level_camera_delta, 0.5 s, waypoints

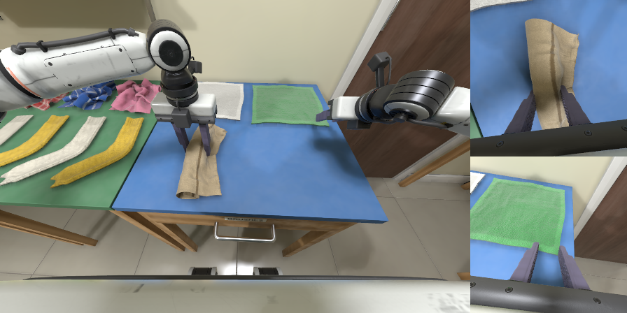R 296 325 417, 3 71 70, 100 0 -4, 41. L -108 352 302, 0 100 0, 100 0 -6, 46. Base. Head 0 52. Camera 1177, 0 78 62, 100 0 0

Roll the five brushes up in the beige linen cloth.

R500500500 L459497502500500500490 B500500500 E501500
